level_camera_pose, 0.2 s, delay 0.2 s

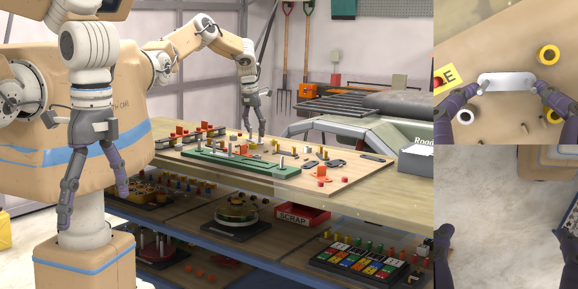R -179 281 770, 0 100 0, 41 0 91, 126, tips 0 -74 146, 0 74 147. L 141 413 1901, 15 99 8, 46 0 -89, 68, tips 0 44 146, 0 -41 146. Base. Camera 469, 0 24 97, 100 -1 0
R455570442500600500541500591126t500500500i500500500 L535603725515599508546500411068t500500500i500500500 B500500500

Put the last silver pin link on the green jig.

L535592719515599509549500413053t500490499i500515498
